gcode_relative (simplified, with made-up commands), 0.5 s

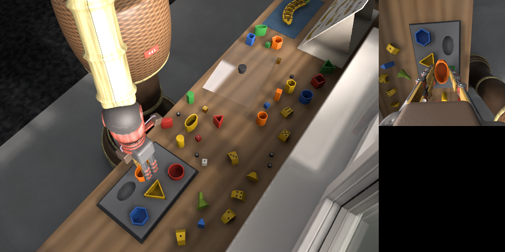R 498 -277 873, 0 1 -100, -99 -15 0, 39. Base. Camera 859 -409 1684, -39 34 -85, 68 74 -2

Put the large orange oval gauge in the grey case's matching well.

G91 G1 X-13.4 Y-64.1 Z-27.9 A0.0 B0.0 C0.5 S30.2
